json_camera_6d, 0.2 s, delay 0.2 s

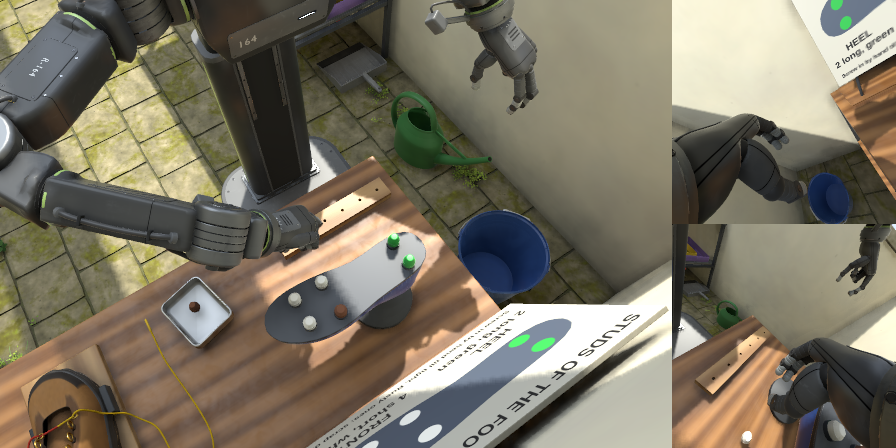R -65 26 757, 3 44 90, 81 -54 24, 24, tips 12 21 104, 20 58 105, 6 58 105, -8 34 55, -18 33 50. L 245 -199 732, 4 45 89, -76 -57 31, 53, tips 13 -7 104, 20 -72 106, 5 -72 105, -8 -34 55, -18 -33 50. Base. Camera 864, -4 -44 -90
{"right": {"position": [-0.065, 0.026, 0.757], "rotation": [-0.592, -0.717, 0.368, 0.805, -0.544, 0.237], "gripper": 0.024, "thumb": [0.012, 0.021, 0.104], "index": [0.020, 0.058, 0.105], "middle": [0.006, 0.058, 0.105], "ring": [-0.008, 0.034, 0.055], "little": [-0.018, 0.033, 0.050]}, "left": {"position": [0.245, -0.199, 0.732], "rotation": [-0.645, 0.694, -0.320, -0.763, -0.566, 0.312], "gripper": 0.053, "thumb": [0.013, -0.007, 0.104], "index": [0.020, -0.072, 0.106], "middle": [0.005, -0.072, 0.105], "ring": [-0.008, -0.034, 0.055], "little": [-0.018, -0.033, 0.050]}, "base": [0.000, 0.000, 0.000]}

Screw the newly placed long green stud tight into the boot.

{"right": {"position": [0.038, 0.003, 0.719], "rotation": [-0.707, -0.627, 0.328, 0.707, -0.645, 0.289], "gripper": 0.024, "thumb": [0.012, 0.022, 0.104], "index": [0.020, 0.057, 0.105], "middle": [0.006, 0.057, 0.105], "ring": [-0.008, 0.034, 0.056], "little": [-0.018, 0.033, 0.050]}, "left": {"position": [0.246, -0.200, 0.732], "rotation": [-0.645, 0.693, -0.320, -0.763, -0.566, 0.312], "gripper": 0.053, "thumb": [0.013, -0.007, 0.104], "index": [0.020, -0.072, 0.106], "middle": [0.005, -0.072, 0.105], "ring": [-0.008, -0.035, 0.055], "little": [-0.018, -0.032, 0.049]}, "base": [0.000, 0.000, 0.000]}
